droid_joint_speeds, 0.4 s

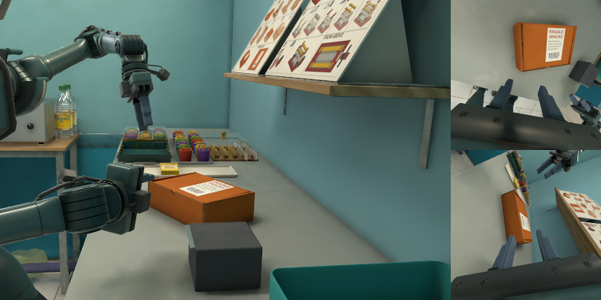R joints 28 52 -31 100 -49 53 -158, 479 -146 127, 22 96 -15, 14 12 98, 40. L joints 133 56 -119 122 109 -64 -93, 416 170 210, 25 -28 -93, 40 -84 36, 50. Torso joints 323. Base. Camera 634 -924 361, -1 98 -19, 100 2 4

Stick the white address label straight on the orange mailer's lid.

done
